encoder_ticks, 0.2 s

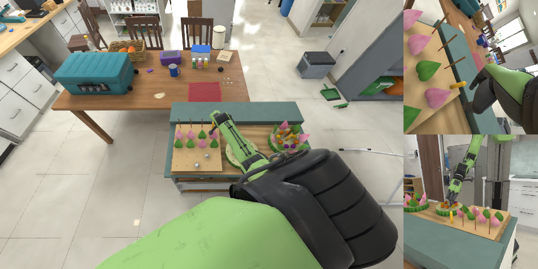R joints 13 19 69 -44 -6, 551 -384 146, 1 -38 -92, 100 1 1, 21, tips 15 21 124, 15 72 126, 6 43 74, -10 40 66. Torso joints 936. Base. Head -28 58. Camera 111 -33 896, 47 -25 -85, -47 -88 0
2193,2269,2838,1550,1982,21,15,21,124,15,72,126,6,43,74,-10,40,66,936,0,0,2048,1728,2707

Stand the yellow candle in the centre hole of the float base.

2272,2247,2717,1608,1913,21,14,22,124,15,72,126,6,44,73,-10,40,66,936,0,0,2048,1729,2707
